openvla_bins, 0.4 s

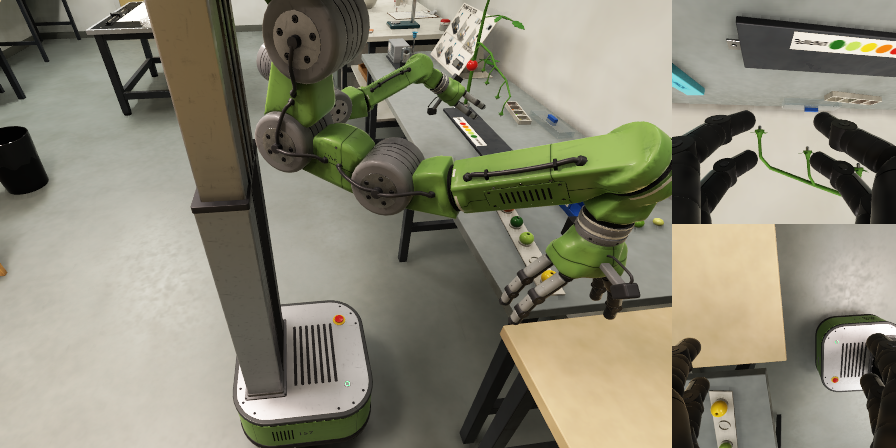R 344 126 602, 0 77 63, -100 4 -5, 126, tips 18 -74 147, 18 74 147, -18 74 147, -18 -74 147. L 442 -378 1253, 81 28 51, -25 -63 73, 45, tips 19 31 146, 18 -31 147, -18 -30 147, -18 31 147. Base. Camera 1456, -1 -77 -63

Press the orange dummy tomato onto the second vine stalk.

128 128 128 128 128 128 255 128 128 128 128 128 128 128 128 128 128 128 128 132 188 83 131 142 138 91 128 128 128 128 128 128 128 128 128 128 128 128 128 128 128
